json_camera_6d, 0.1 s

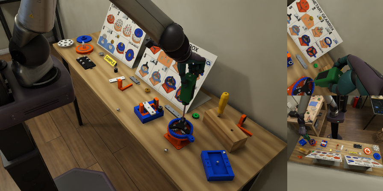R 163 -54 810, 16 82 56, 61 -52 60, 36, tips 14 20 124, 24 70 125, 6 71 125, -10 43 56, -22 42 51. Base. Camera 762, 0 -77 -64
{"arm": {"position": [0.163, -0.054, 0.810], "rotation": [-0.777, -0.244, 0.580, 0.609, -0.524, 0.596], "gripper": 0.036, "thumb": [0.014, 0.020, 0.124], "index": [0.024, 0.070, 0.125], "middle": [0.006, 0.071, 0.125], "ring": [-0.010, 0.043, 0.056], "little": [-0.022, 0.042, 0.051]}, "base": [0.000, 0.000, 0.000]}

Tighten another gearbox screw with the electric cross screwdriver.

{"arm": {"position": [0.163, -0.048, 0.814], "rotation": [-0.778, -0.245, 0.578, 0.608, -0.524, 0.597], "gripper": 0.021, "thumb": [0.017, 0.052, 0.115], "index": [0.022, 0.054, 0.121], "middle": [0.005, 0.056, 0.120], "ring": [-0.010, 0.042, 0.056], "little": [-0.021, 0.041, 0.052]}, "base": [0.000, 0.000, 0.000]}
